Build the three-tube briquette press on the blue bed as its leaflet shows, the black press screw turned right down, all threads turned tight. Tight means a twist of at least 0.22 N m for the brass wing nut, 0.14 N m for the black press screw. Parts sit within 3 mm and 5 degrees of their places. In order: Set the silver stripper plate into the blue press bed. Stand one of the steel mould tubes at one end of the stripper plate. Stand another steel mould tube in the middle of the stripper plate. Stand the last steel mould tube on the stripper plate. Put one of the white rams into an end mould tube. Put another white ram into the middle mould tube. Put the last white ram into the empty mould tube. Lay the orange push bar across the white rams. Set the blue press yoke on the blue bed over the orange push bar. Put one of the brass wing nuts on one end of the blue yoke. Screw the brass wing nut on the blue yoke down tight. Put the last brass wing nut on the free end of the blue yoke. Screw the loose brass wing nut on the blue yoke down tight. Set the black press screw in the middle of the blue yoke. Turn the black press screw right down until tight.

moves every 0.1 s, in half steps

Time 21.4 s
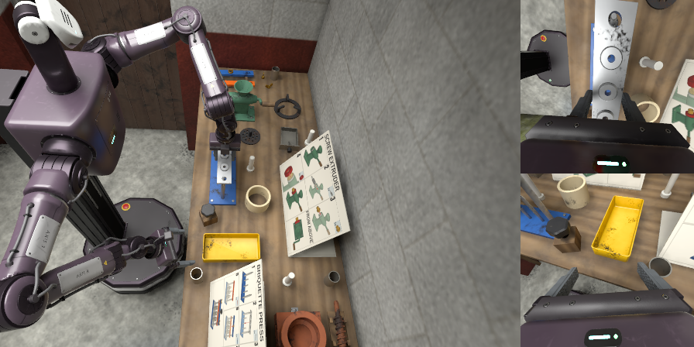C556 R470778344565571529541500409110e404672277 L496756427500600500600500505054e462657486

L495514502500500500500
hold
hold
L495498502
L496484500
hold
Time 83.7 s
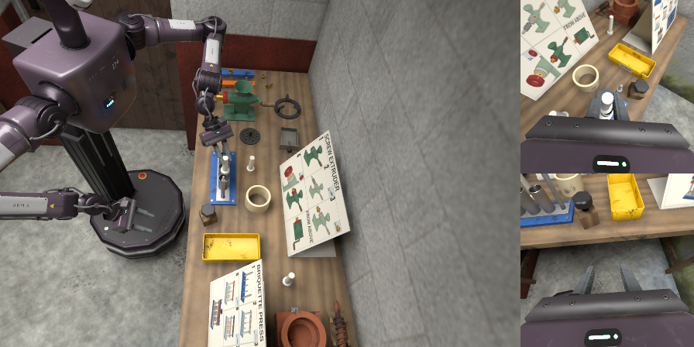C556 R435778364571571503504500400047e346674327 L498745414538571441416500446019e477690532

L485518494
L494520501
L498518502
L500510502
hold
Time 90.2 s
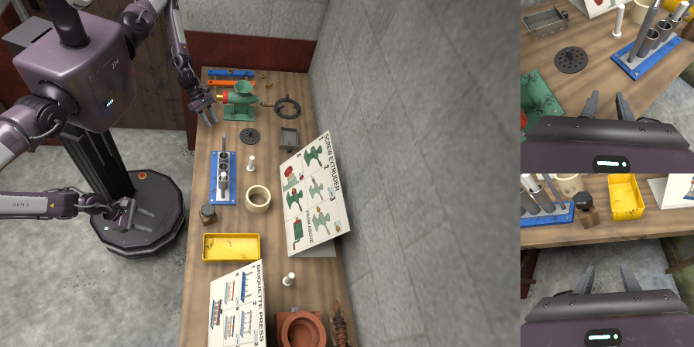C556 R435778365571571503504500400047e346674327 L481778489553571453433500425031e428678577

hold
hold
B500499504
B502496516
B504491532
B505487547
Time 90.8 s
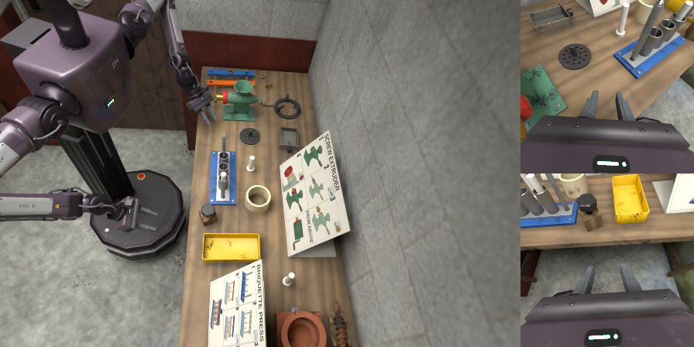C556 R439778366571571507509500400047e353674324 L479778493555571456437500422031e422678577

B506485558
B508483564
B508483565
B507484561
B506487552
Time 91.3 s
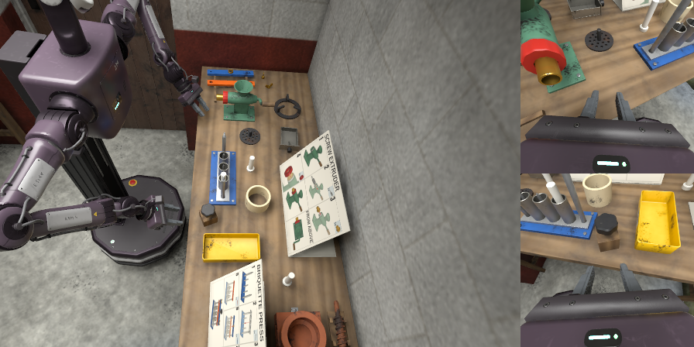C556 R461778374567571523533500405047e386674313 L469778506564571470457500410031e393678576

B504490540
B502494524
hold
hold
hold
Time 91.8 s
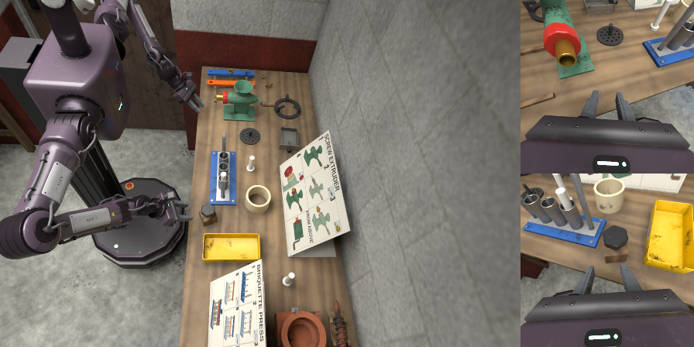C556 R467778379565571529540500408047e398674312 L465778511566571475465500406031e384678574

hold
hold
hold
hold
hold
E496499
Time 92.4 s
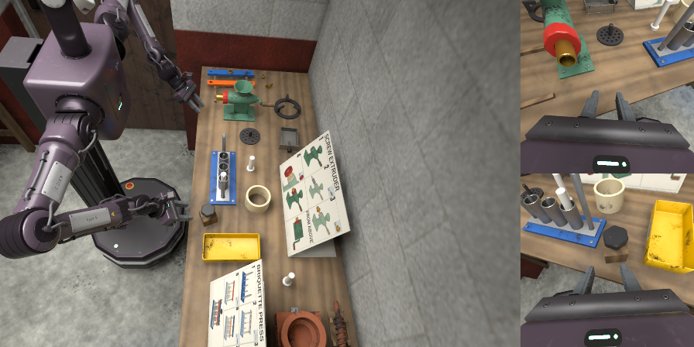C556 R467778379565571528540500408047e398674312 L465778511566571475465500406031e384678574

E476496
E445492
E414487
E396484
E397484
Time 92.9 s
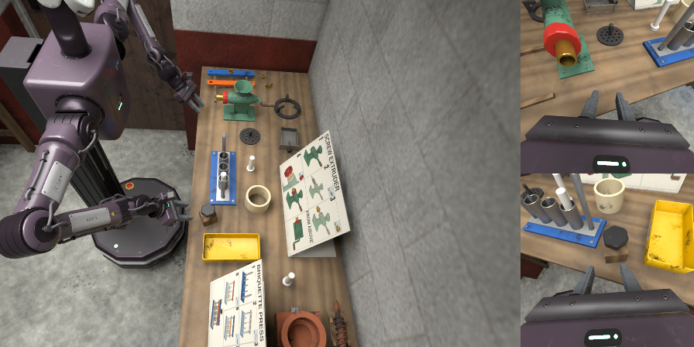C556 R467778379565571528540500408047e398674312 L465778511566571475465500406031e384678574

E419488
E452493
hold
hold
hold
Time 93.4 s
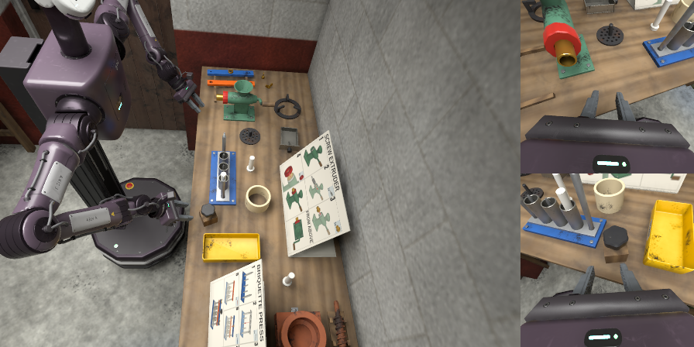C556 R467778379565571528540500408047e398674312 L465778511566571475465500406031e384678574

hold
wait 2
R513482490500508500505
R530466480500516500500
R549454470500524500500
R567450459500530500500
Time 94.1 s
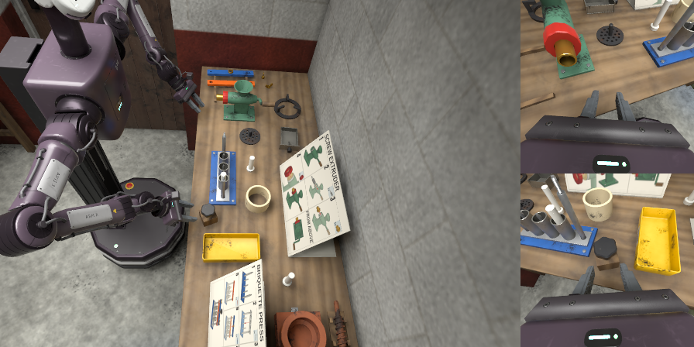C556 R474772374568571521529500404051e397670312 L465778511566571475465500406031e384678574

R579456452500534500500
R586468445500536500500
R589480442500536500500
R591490442500536500500
R592496444500534500500
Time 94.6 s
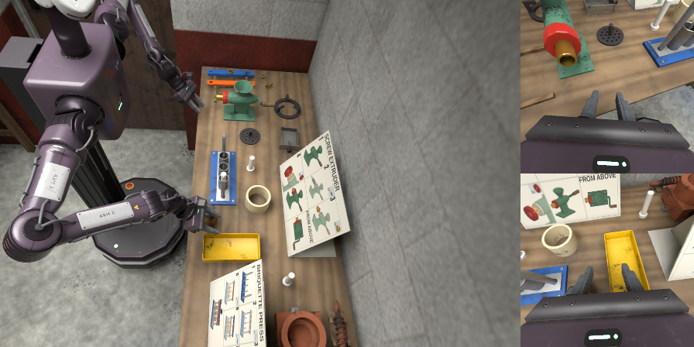C556 R498764359571571497496501400052e400679312 L465778511566571475465500406031e384678574

R590498444498534500500
R590498444498534500500
R590498444500534500500
R587498443500534500500
R588498445498534500500
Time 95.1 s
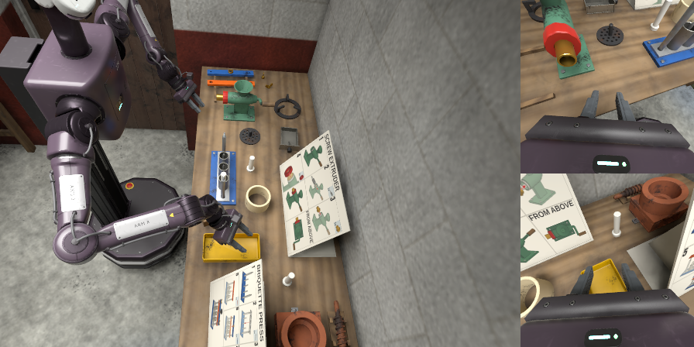C556 R524764343566571475464501407052e414702317 L465778511566571475465500406031e384678574

R588500445498534500500
R588498447500534498500
R582498449500532498500
R575498452498530500500
R561496460498524500500
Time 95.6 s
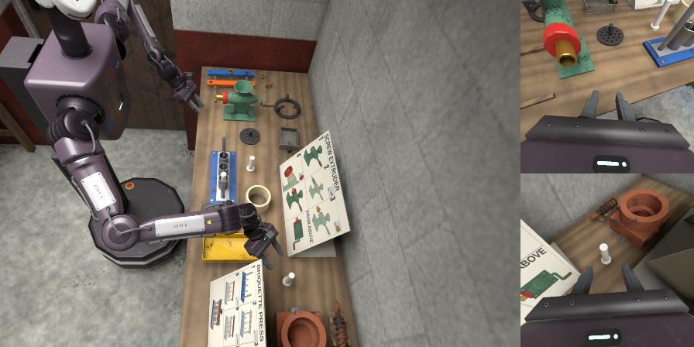C556 R548764329554571455436500423052e435713332 L465778511566571475465500406031e384678574

R548496468498518498500
R533498476498514498500
R520496483500510498500
R509496493
R500498498
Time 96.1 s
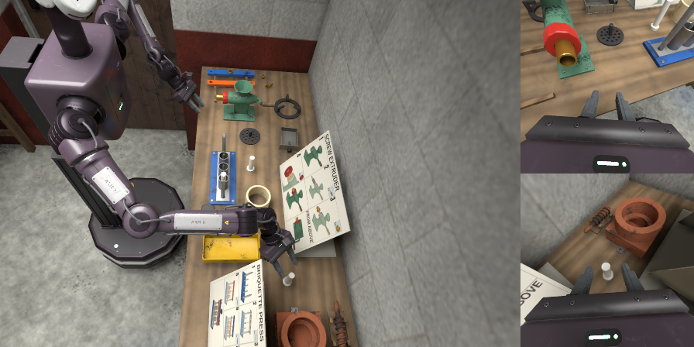C556 R557764323549571449428500431052e444712339 L465778511566571475465500406031e384678574

hold
hold
hold
R505516495
R513532490498500500500
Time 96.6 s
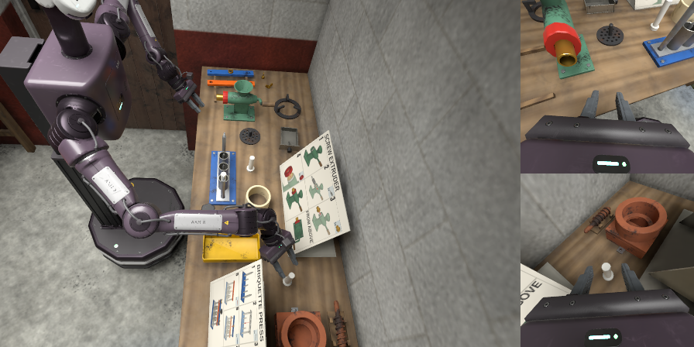C556 R558766322549571449428500431052e444712340 L465778511566571475465500406031e384678574

R515538490
R513538488500500500500
R509532491
R505520493500500500460
R503512494500500500460
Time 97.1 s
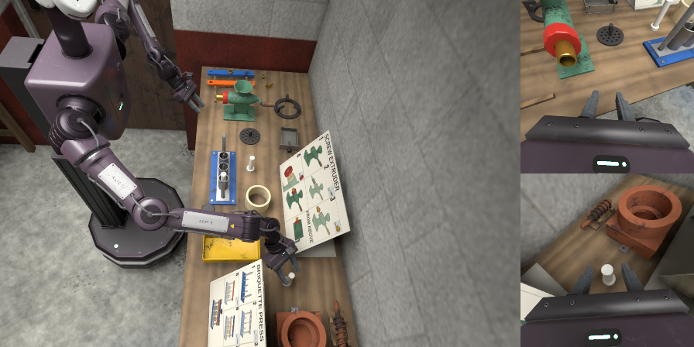C556 R562775320548571449427499431052e449713345 L465778511566571475465500406031e384678574

R501508496500498498460
hold
R496500499500500500460
hold
hold
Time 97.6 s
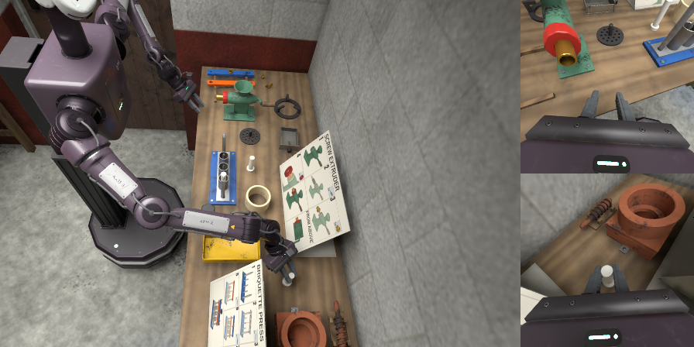C556 R562777319549571449428500431020e449713346 L465778511566571475465500406031e384678574

hold
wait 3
R496478501
R496460501
R498462500
R498472500
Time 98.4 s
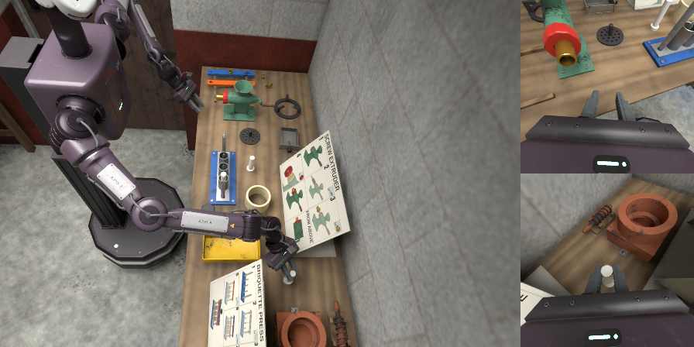C556 R562770319549571449428500431020e448711344 L465778511566571475465500406031e384678574

R498484500
hold
hold
hold
R496490501e505492505 L498492500e502496500
R496480501e505480505 L498482500e502484500
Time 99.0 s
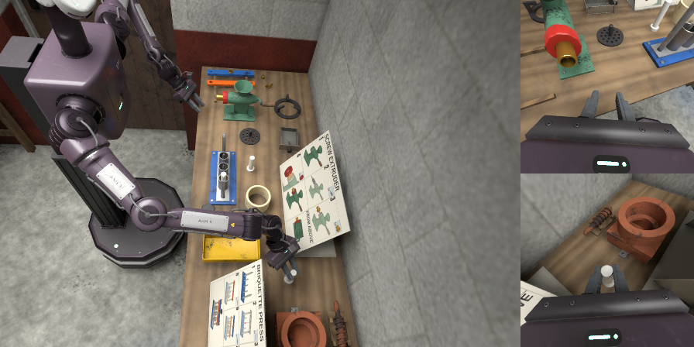C556 R562768319549571449428500431020e448710344 L465777511566571475465500406031e383677574

R496470499e505470505 L498470500e504472501
R498460500e505460505 L496460501e504464501
R498450500e505454505 L498452500e500456500
R496442501e504452501 L498444498e496452499
R496448501e504456503 L498448498e498456500
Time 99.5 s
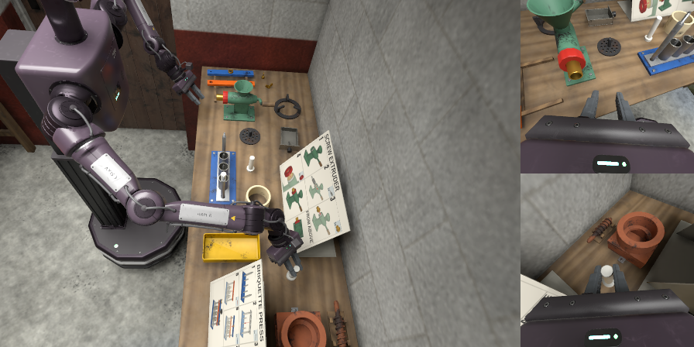C556 R562755319549570449428500431020e448699343 L465764511566571475465500406031e382666574

R498452500e505458505 L498454500e502458500
R498458500e505458505 L498460500e506462501
R498458500e505458505 L498462500e506464501
R496456501e505458505 L500456500e502462500
R496456501e505456505 L496456501e502460500
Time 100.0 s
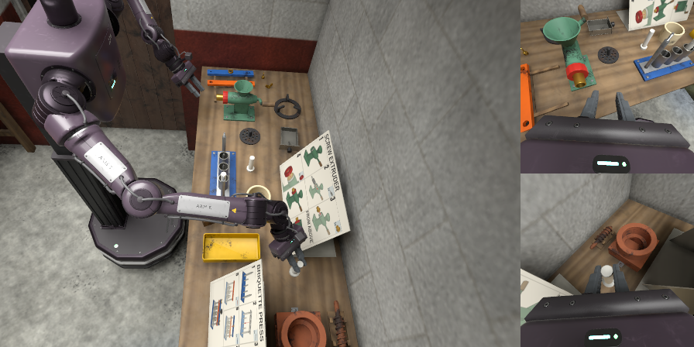C556 R562743319549571449428500431020e448687343 L465752511566571475465500406031e382654574

R496454501e505456505 L496456501e504458501
R498454500e507456505 L498456500e506460501
R498460500e507460505 L498460498e504464501
R498462500e505464505 L498464500e502468500
R496462501e505464505 L498464500e502468500
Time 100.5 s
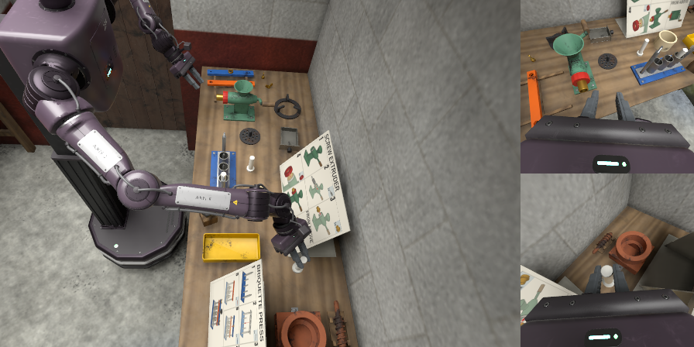C556 R562732319549571449428500431020e448676343 L465741511566571475465500406031e382643574

R496462501e505462505 L498464500e504466501
R496468499e505464507 L496468501e510468501
R496478501e505470509 L498478500e514476502
R496490501
hold
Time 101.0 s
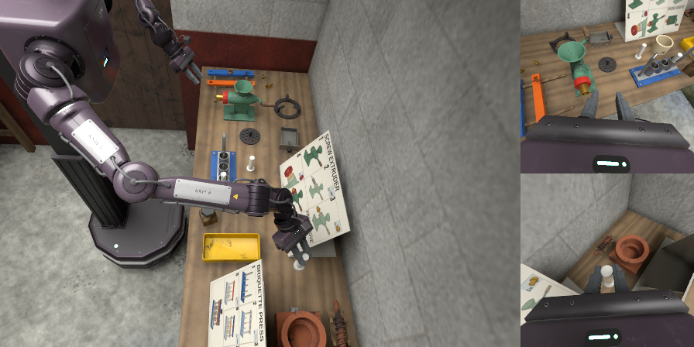C556 R562727319549571449428500431020e448668344 L465735511566571475465500406031e384635574

hold
hold
hold
R486500520500494500500
R475504541500484500500
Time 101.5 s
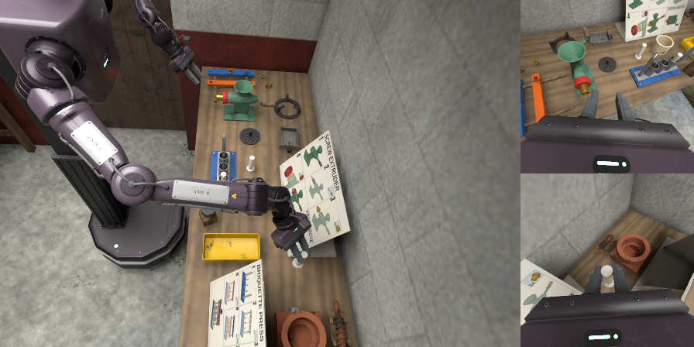C556 R561727322551571451431500428020e447669342 L465735511566571475465500406031e384635574

R461508561500476500500
R451510579500470500500
R448512587500466500500
R447512591500464500500
R447514593500464500500
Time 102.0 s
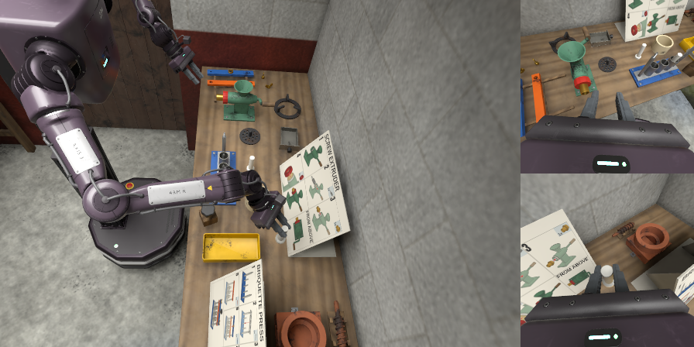C556 R548730345564570468455499410020e434671332 L465735511566571475465500406031e384635574

R446514596500464500500
R445514594502464500500
R445514594502464502500
R445514594500464500500
R445512594500466500500
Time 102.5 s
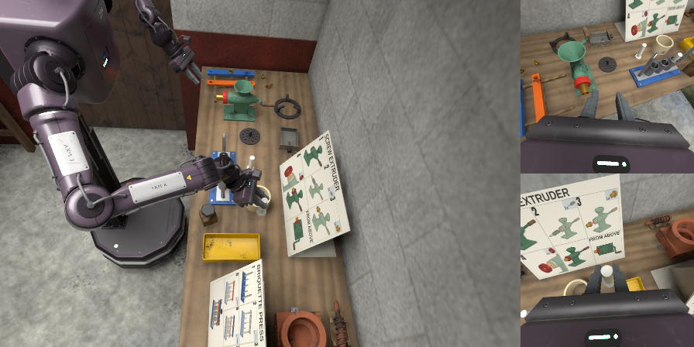C556 R533735372570571491488499401020e426669326 L465735511566571475465500406031e384635574

R445514592500466500500
R445512592500464500500
R443514592500464500500
R441514594502464500500
R441512594502464500500
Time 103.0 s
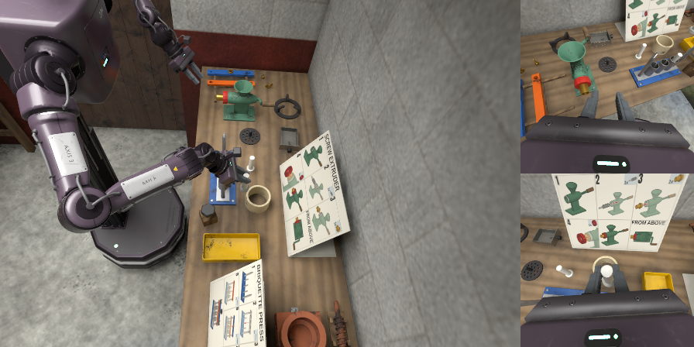C556 R517739398569571516522500403020e423670325 L465735511566571475465500406031e384635574

R441512592500464500500
R441514590500466500500
R443514590500466500500
R448512583500468500500
R452510571502472500500
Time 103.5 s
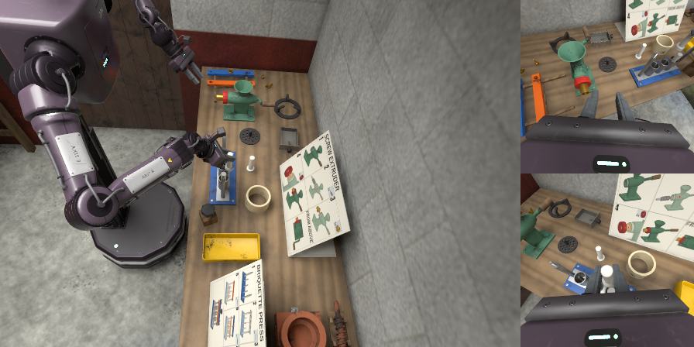C556 R502743423561571537552499415020e425675329 L465735511566571475465500406031e384635574

R463510555502478500500
R473512538500484500500
R483516522500490500500
R489520509
R494520503
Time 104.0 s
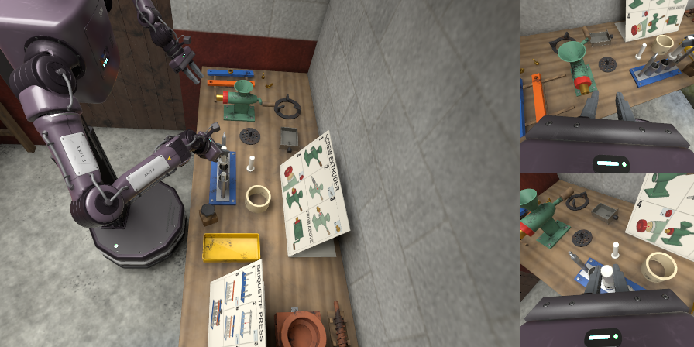C556 R497747431556570543561500421020e426678332 L465735511566571475465500406031e384635574

R498518498
hold
hold
R498498498
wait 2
R498512500
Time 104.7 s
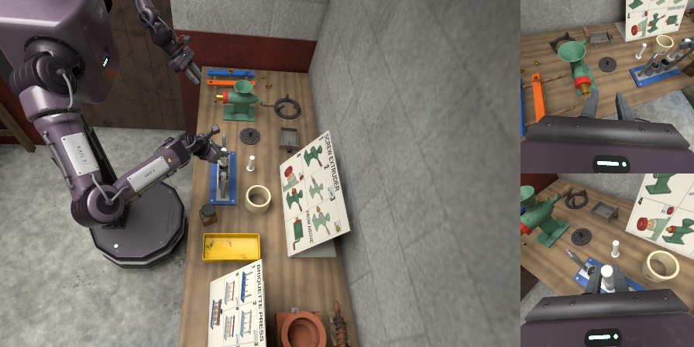C556 R497750431557570543561500421020e426679332 L465735511566571475465500406031e384635574

R500526500
R500530500
R498526500
R496534499
R498544498
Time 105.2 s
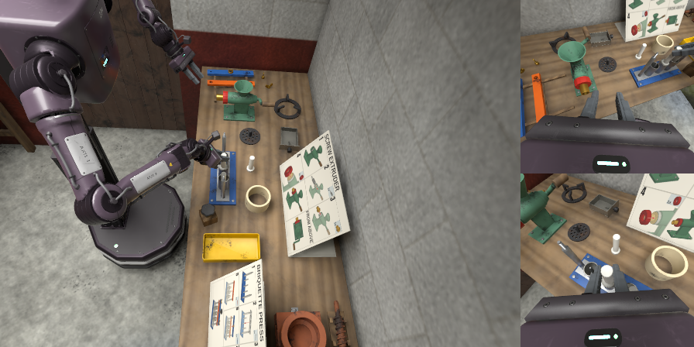C556 R497759431556571543561499421020e426683335 L465735511566571475465500406031e384635574

R498552498
R498552498
R498540498
R498526498
R498512498
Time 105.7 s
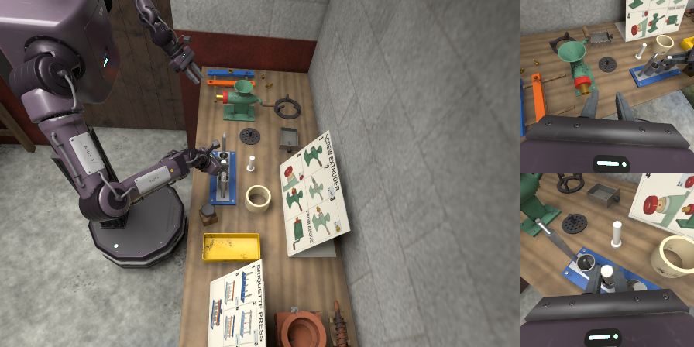C556 R498770431557570543561500421020e426687339 L465735511566571475465500406031e384635574

hold
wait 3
R498502498500500500511
hold
hold
hold
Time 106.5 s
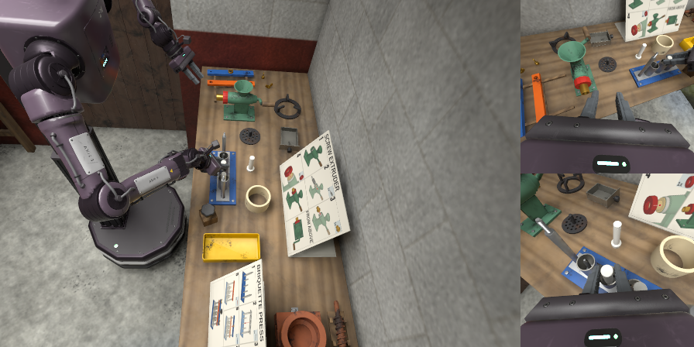C556 R497771431557570543561500421031e426687339 L465735511566571475465500406031e384636574

hold
hold
hold
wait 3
R499498496
hold
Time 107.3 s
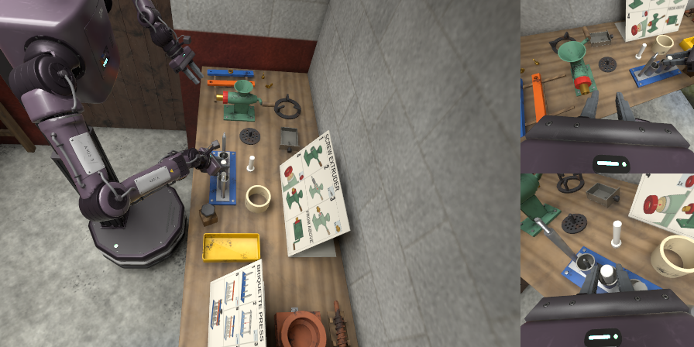C556 R497771431557570543561500421031e426687339 L465735511566571475465500406031e384635574

R498498498
hold
hold
R493476495500500500521
R493454493
R520452501
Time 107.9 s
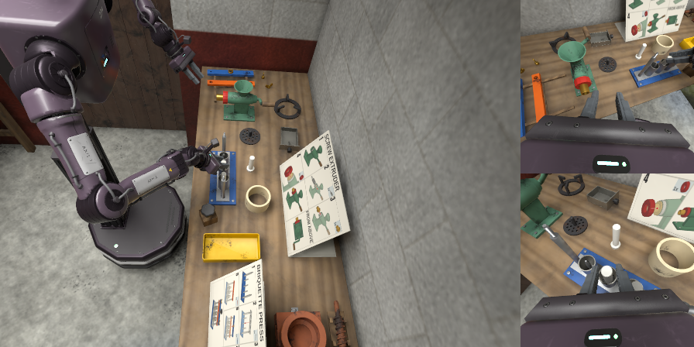C556 R497766430557570543561500421031e425685337 L465735511566571475465500406031e384635574

R552464516
R574482529500498502500
R583498534
R574508529
R555510521
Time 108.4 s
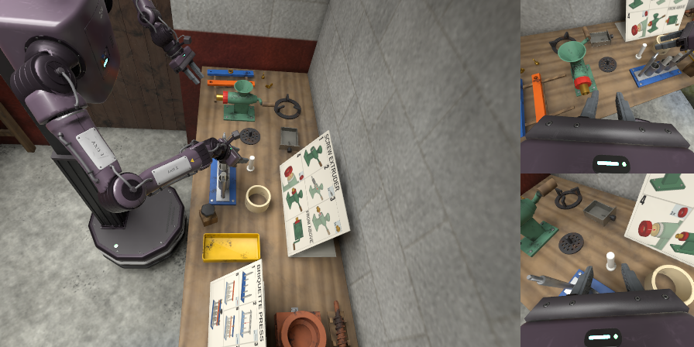C556 R516762437556571543561500421052e436687347 L466735511566571475465500406031e384635574

R536508514
R519506506
R508502501 L496498497
hold
hold
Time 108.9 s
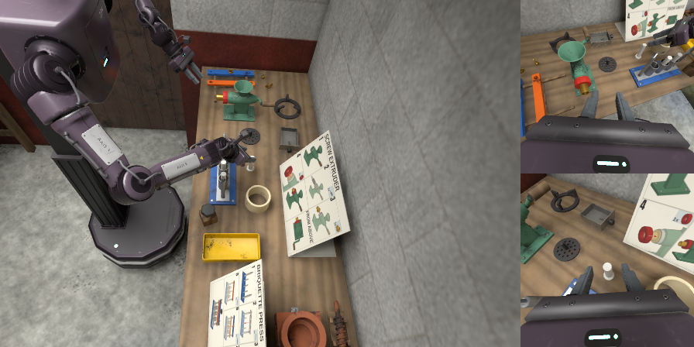C556 R522764439556571543561500421052e439688352 L465735511566571475465500406031e384635574

hold
hold
R504516503
R509534509
R511540511
R513538510
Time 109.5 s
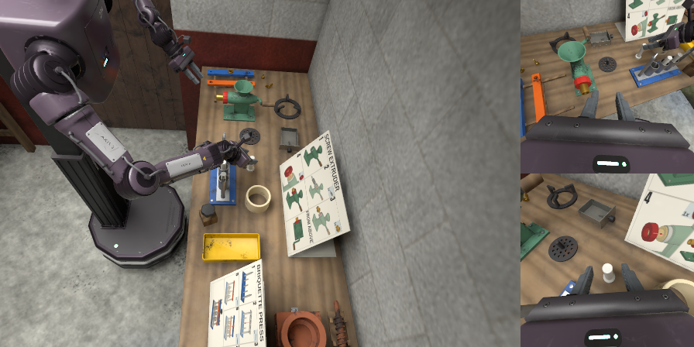C556 R525771442556571543561500421052e440690357 L465735511566571475465500406031e384635574

R511530507
R507522505500500500460
R502514502500500500460
R502508500500500500460
hold
